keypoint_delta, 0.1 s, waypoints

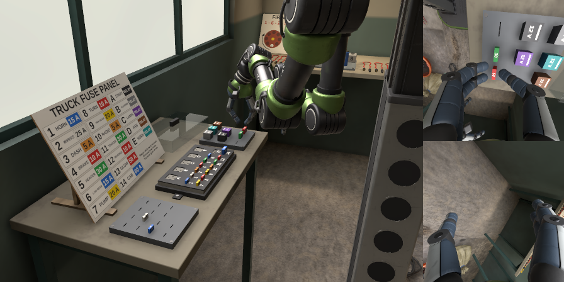R 282 571 1520, -12 78 61, -31 -61 73, 126, tips 0 -75 146, 12 74 147, -12 74 147. L 113 493 1289, 11 99 -5, -93 12 36, 18, tips 0 18 145, 12 -17 146, -12 -17 146. Base. Camera 572, 0 41 91, 100 0 0

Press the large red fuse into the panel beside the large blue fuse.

R501499500500500498497502499i500500500m500500500 L506528522511500499502499503t500500500i500500500m500500500 B500500500
